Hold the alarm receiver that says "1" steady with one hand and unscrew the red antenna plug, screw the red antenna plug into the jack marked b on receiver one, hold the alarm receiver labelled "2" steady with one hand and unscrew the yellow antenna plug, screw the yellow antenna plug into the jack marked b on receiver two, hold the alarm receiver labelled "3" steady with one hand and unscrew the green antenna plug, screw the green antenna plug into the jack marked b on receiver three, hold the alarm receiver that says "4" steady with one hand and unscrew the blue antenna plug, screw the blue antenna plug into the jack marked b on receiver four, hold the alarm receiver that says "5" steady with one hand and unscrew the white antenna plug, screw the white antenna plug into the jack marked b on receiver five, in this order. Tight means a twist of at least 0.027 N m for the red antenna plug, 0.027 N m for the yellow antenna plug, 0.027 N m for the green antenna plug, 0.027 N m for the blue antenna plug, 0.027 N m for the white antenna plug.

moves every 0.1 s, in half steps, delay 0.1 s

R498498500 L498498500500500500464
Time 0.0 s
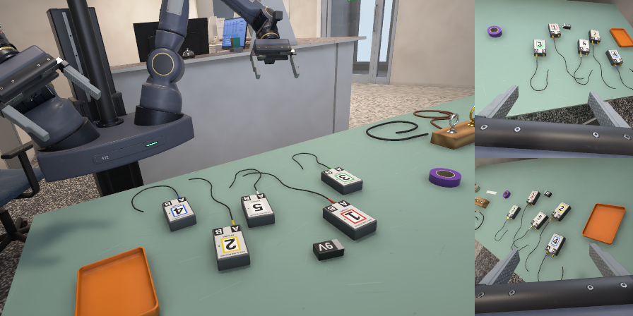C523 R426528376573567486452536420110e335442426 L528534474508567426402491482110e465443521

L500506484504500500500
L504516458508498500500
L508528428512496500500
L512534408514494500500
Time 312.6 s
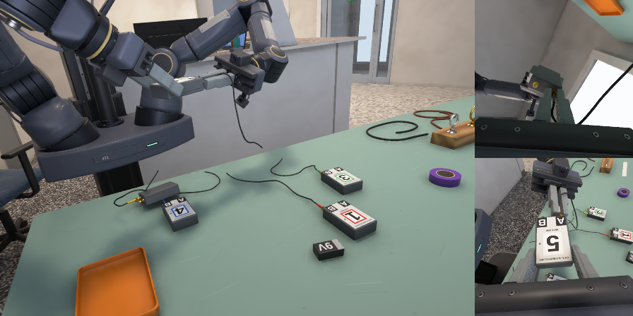C523 R467522386549566556575500434055e374457392 L481522396434500425564554445007e514483509

L498498500580502594500
L496498502580500594500
L496498502580500592500
L496498502582500592500
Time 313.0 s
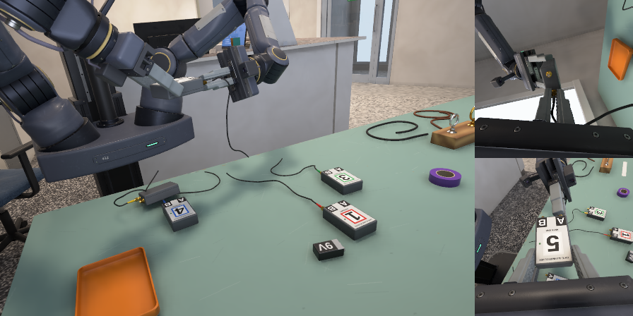C523 R467522386549566557575500434055e374457392 L481522396434500424507600494007e511477505

L496498500580502592500
L496498500578500592500
L496498502580500594500
L496498502578500592500
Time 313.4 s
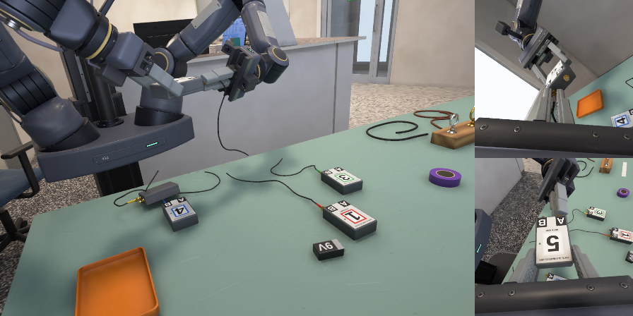C523 R467522386549566557575500434055e374457392 L481522396434500425446570547007e508472501

L498498502580502594500
L498498502580502592500
L498498502580500590500
L496498502580500592500
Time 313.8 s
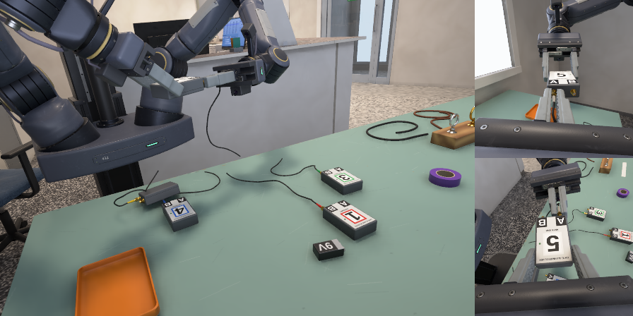C523 R467522386550566556575500434055e374457392 L481522396434500425425487565007e505469497

L498498502580500592500
L498498502580500592500
L498498502580500592500
L498498504580500592500
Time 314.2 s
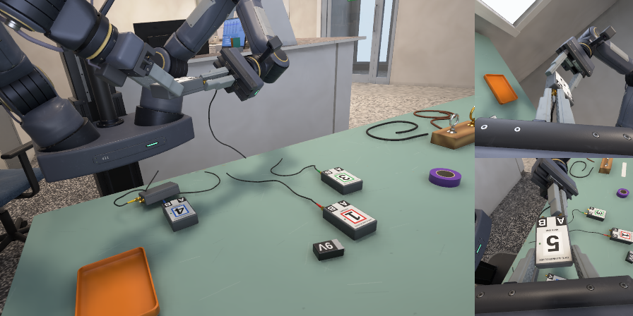C523 R467522386550566556575500434055e374457392 L481522396434500425460415535007e503467495

L500498504582500594500
L500498504578500590500
L498500502570500582500
L498500502556500564500
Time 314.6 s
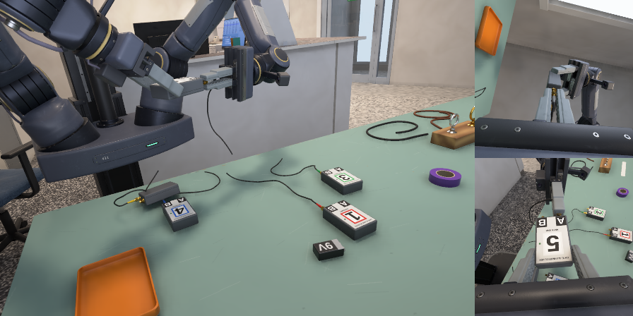C523 R467523386550566556575500434055e374457392 L481522397434500425522404481007e501465492

L498498502536500540500
hold
hold
hold
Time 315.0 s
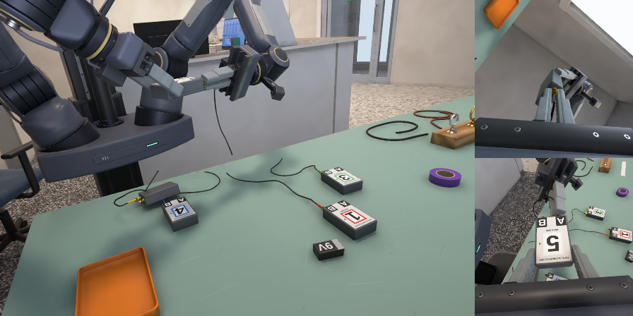C523 R467522386550566556575500434055e374457392 L481522397434500425538414467007e501465492

L502500502
L502500506
L498500512
L490498518
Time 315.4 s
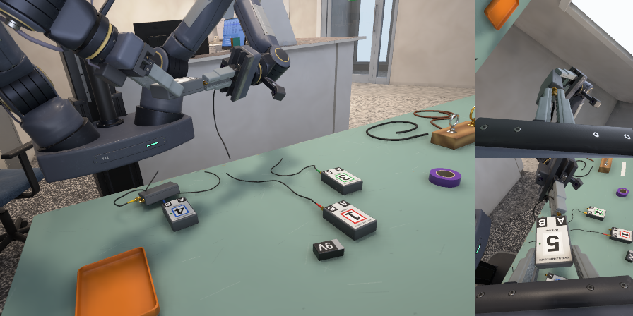C523 R467522386550566556575500434055e374457392 L482522398434500425538413467007e501465493

L482498522
L474498524
L474498520
L478498512
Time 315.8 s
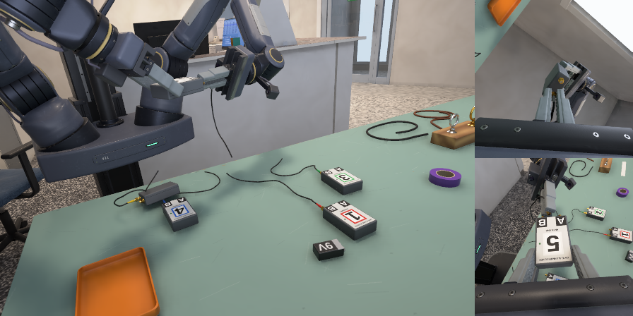C523 R467522386550566556575500434055e374457392 L478522403434500425538413467007e499462495

L486500504
L490498498
L494498498
hold
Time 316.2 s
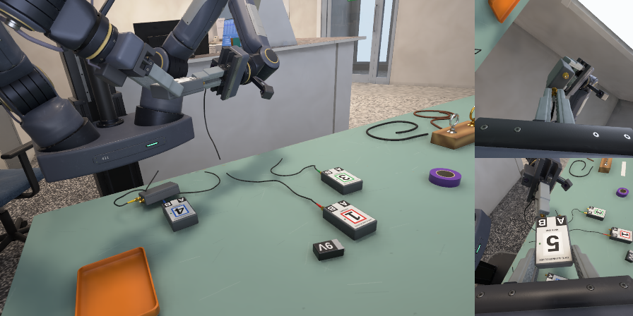C523 R467522386550566556575500434055e374457392 L476522403434500425537413467007e498462495

hold
hold
hold
L500498502
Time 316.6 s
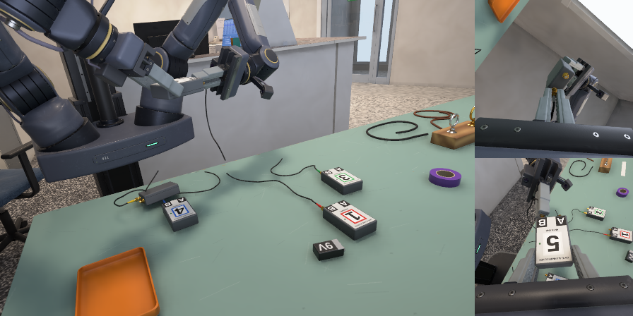C523 R467522386550566556575500434055e374457392 L476522403434500425537413467007e498462495

hold
hold
hold
L498500500
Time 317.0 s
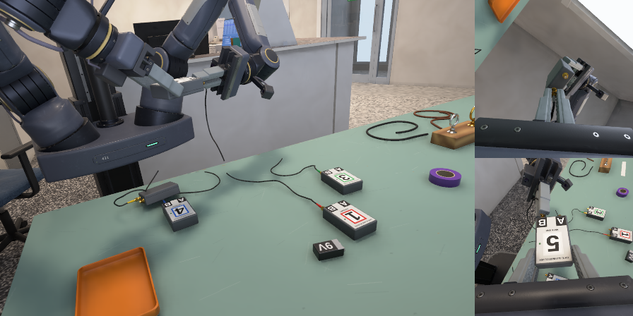C523 R467522386550566556575500434055e374457392 L476522403434500425538413467007e498462495

L496500498
L494498496
L494498496
L494498496
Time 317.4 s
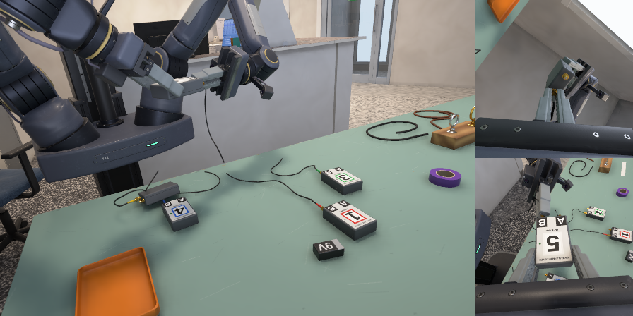C523 R467522386550566556575500434055e374457392 L475522402434500425537413467007e498462495

L494498496
hold
hold
hold
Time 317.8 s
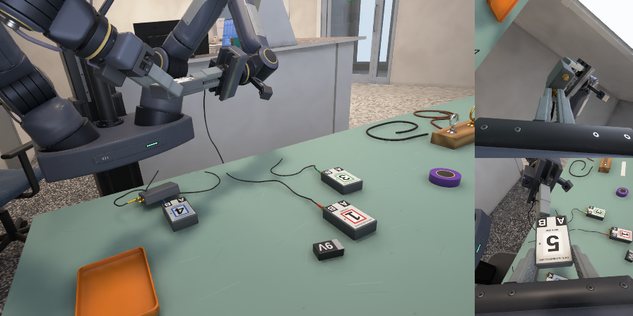C523 R467522386550566556575500434055e374457392 L475522401434500425538413467007e499462494

hold
L496500500468500462500
L496500500434500426500
L496498500420500408500
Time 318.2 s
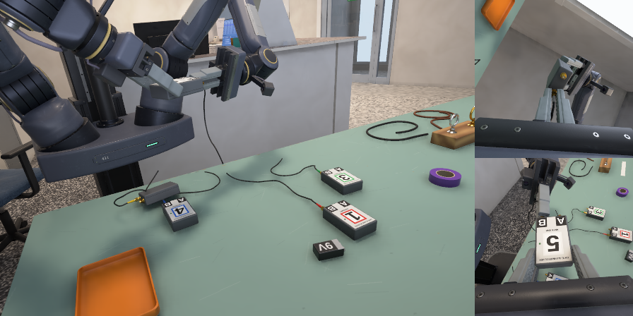C523 R467523386550567556575500434055e374457392 L475522401434500425513402488007e499463495

L496498500420500406500
L496498500418500406500e514512512
L496498500420500408500
L498498500422500408500
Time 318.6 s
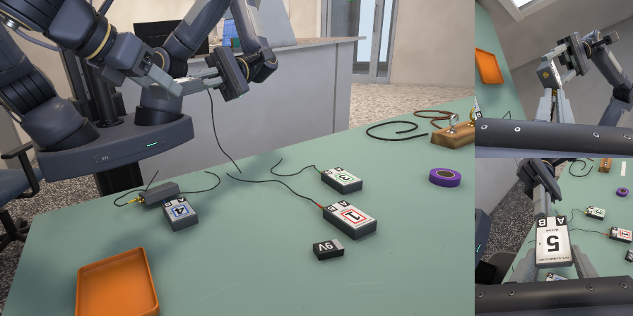C523 R467522386550566556575500434055e374457392 L475522401434500425451424543007e501464498

L496498500420500406500
L496498500420502408500
L498498502420502406500
L498498502418500406500
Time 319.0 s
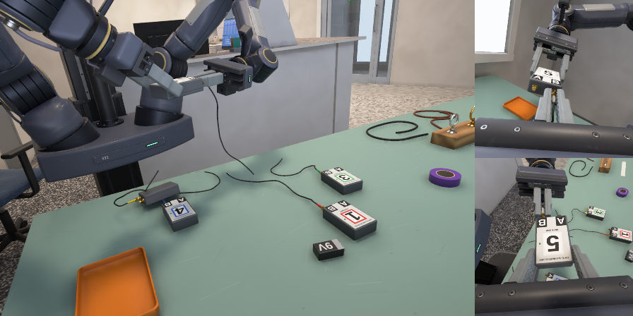C523 R467522386550566556575500434055e374457392 L475522401434500425425504566007e503466500

L496498502418500408500
L496498500420500408500
L498498500420500406500
L498498502420502408500e516520516
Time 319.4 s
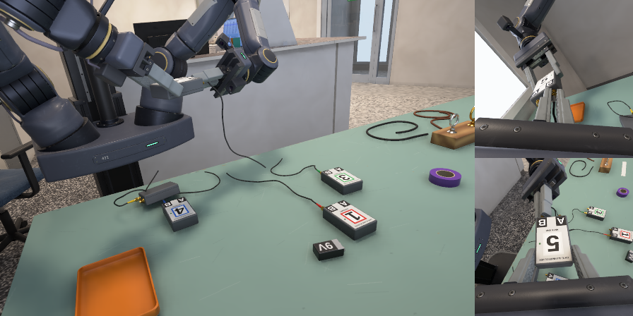C523 R467522386550566556575500434055e374457392 L475522401434500424455580539007e505468503

L498498502418502406500
L498498502420500408500
L498498502420500406500
L498498502418500406500
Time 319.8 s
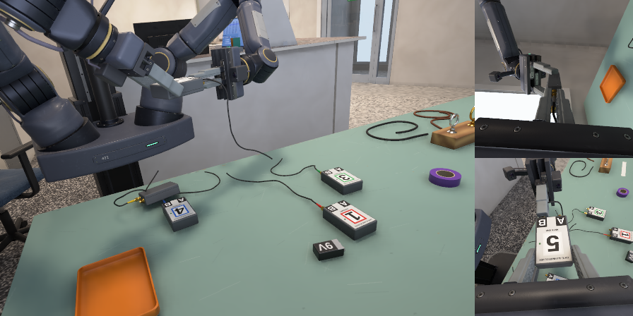C523 R467522386550566556575500434055e374457392 L475522401434500425519597483007e508472506

L498498502418500406500
L498498502420500408500
L498498502422500410500
L500498502430500420500
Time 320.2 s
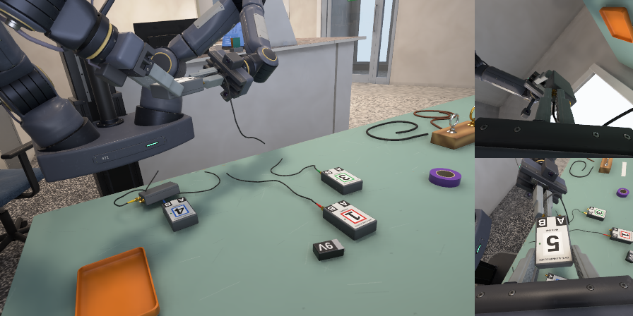C523 R467522386550566556575500434055e374457392 L475522402434500425569540439007e511478510

L500498504444500436500
L500498504466500462500
L498498502488500486500
hold
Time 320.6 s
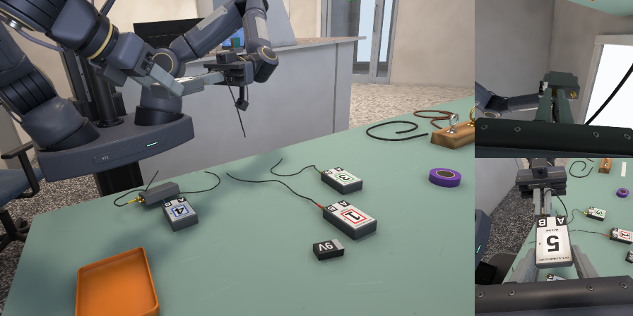C523 R467522386550566556575500434055e374457392 L475522402434500425575500434007e513481513

hold
L500500502500500500510
L500498502500500500507
hold
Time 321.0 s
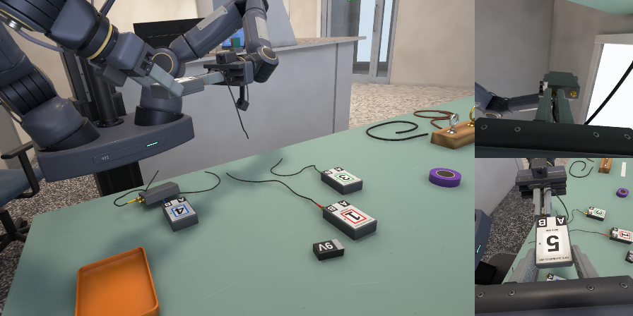C523 R467522386550566556575500434055e374457392 L475522402434500425575500434007e513481513

L498498502
hold
hold
hold
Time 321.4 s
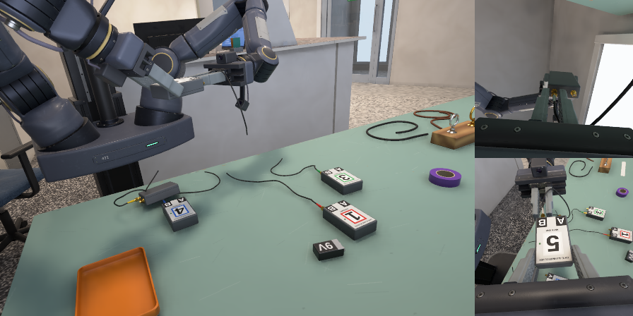C523 R467522386550566556575500434055e374457392 L475522402434500425575500434014e512481513

L498500502520500524500
L498500502552500560500
L498498502574500584500
L496496500580500590500
